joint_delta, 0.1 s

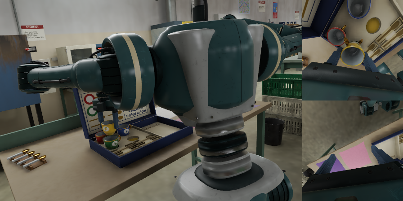R joints 150 87 -125 125 -73 109 -140, 305 -371 308, 0 0 -100, 0 100 0, 110. L joints 89 41 -100 99 -92 80 9, 470 176 127, 0 0 -100, -76 -65 0, 63. Torso joints 418. Base. Camera -451 379 449, 88 -40 -24, -43 -90 -10

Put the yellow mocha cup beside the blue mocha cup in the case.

L499474503491501502423492 B500500500
